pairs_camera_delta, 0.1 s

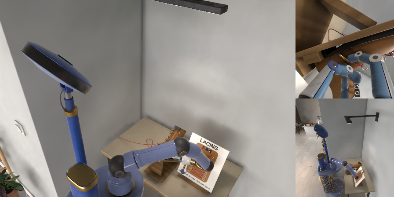R 163 370 1617, -81 -15 57, -15 -89 -44, 24, tips 0 27 99, 14 8 132, -15 9 133. Base. Camera 2174, 2 -82 -57

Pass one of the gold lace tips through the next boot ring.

position x=+0 y=+0 z=+0 grip=-4 thumb thumb_x=+0 thumb_y=+0 thumb_z=-1 index index_x=-3 index_y=-2 index_z=+1 middle middle_x=+3 middle_y=-2 middle_z=+1
